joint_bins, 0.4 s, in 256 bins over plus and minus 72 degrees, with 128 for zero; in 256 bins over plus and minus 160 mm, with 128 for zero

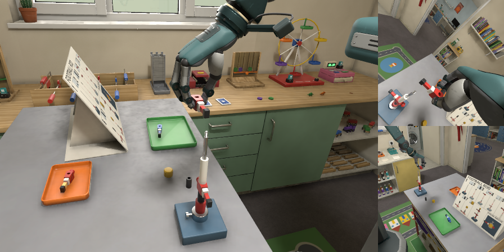R joints -79 36 117 -10 -8, 153 528 1098, 8 -1 -100, 9 100 -1, 12, tips 16 34 124, 25 60 125, 7 61 125. Torso joints 866. Base. Camera -261 723 1282, 81 -35 -47, -38 -92 4

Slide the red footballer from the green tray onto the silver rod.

128 128 128 128 128 0 128 128 128 128 128 128 128 128 128 128 65 128 127
